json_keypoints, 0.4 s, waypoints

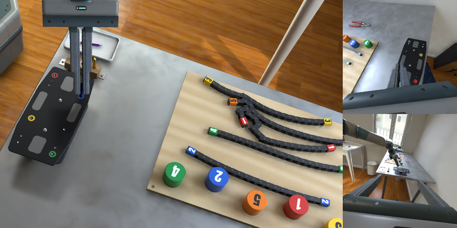R 597 -64 242, 65 70 -30, 75 -65 12, 128. L 903 297 81, 57 -9 -82, -17 -99 -1, 5. Camera 1411 152 839, -45 32 -83, 31 93 19
{"right": {"points": [518.4, -147.7, 278.5, 541.0, -15.9, 233.8, 652.1, -112.2, 251.1]}, "left": {"points": [834.8, 307.7, 179.3, 900.7, 284.9, 80.9, 904.8, 309.1, 81.1]}}

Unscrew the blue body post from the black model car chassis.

{"right": {"points": [518.1, -147.5, 278.6, 540.8, -15.7, 234.0, 651.8, -112.1, 251.4]}, "left": {"points": [835.8, 281.8, 179.9, 905.1, 286.8, 81.6, 900.8, 306.3, 81.6]}}
